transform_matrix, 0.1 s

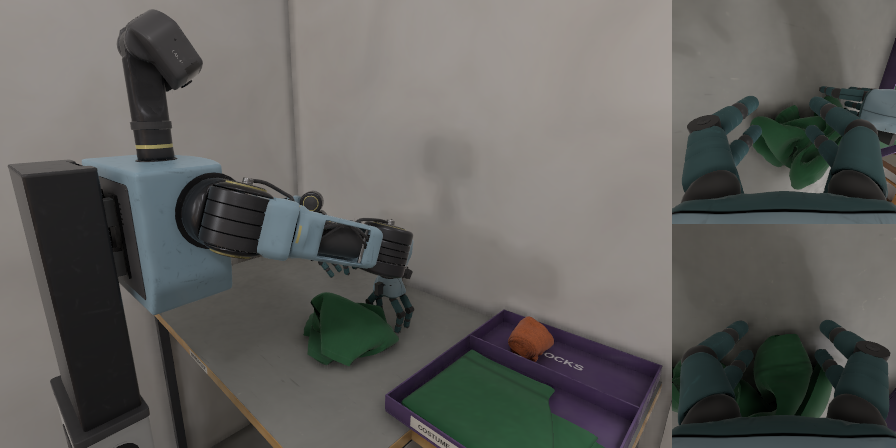R 560 -128 28, 0 0 -100, -2 -100 0, 74, tips 19 -45 131, 19 45 131, -19 44 131, -19 -45 131. L 562 54 126, 18 -36 -91, 3 -93 37, 52, tips 18 34 131, 19 -34 131, -19 -34 131, -19 34 131. Base. Camera -193 -722 574, 66 70 -27, 72 -69 -3
right matrix: 1.000 -0.020 -0.001 0.560 -0.020 -1.000 -0.001 -0.128 -0.001 0.001 -1.000 0.028; gripper: 0.074; thumb: 0.019 -0.045 0.131; index: 0.019 0.045 0.131; middle: -0.019 0.044 0.131; ring: -0.019 -0.045 0.131
left matrix: 0.982 0.031 0.184 0.562 0.097 -0.928 -0.360 0.054 0.160 0.372 -0.914 0.126; gripper: 0.052; thumb: 0.018 0.034 0.131; index: 0.019 -0.034 0.131; middle: -0.019 -0.034 0.131; ring: -0.019 0.034 0.131
base: 0.000 0.000 0.000

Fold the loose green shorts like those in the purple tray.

right matrix: 1.000 -0.021 -0.001 0.559 -0.021 -1.000 -0.003 -0.128 -0.001 0.003 -1.000 0.025; thumb: 0.019 -0.044 0.131; middle: -0.019 0.045 0.131
left matrix: 0.982 0.031 0.184 0.562 0.097 -0.928 -0.361 0.054 0.159 0.372 -0.914 0.126; thumb: 0.018 0.035 0.131
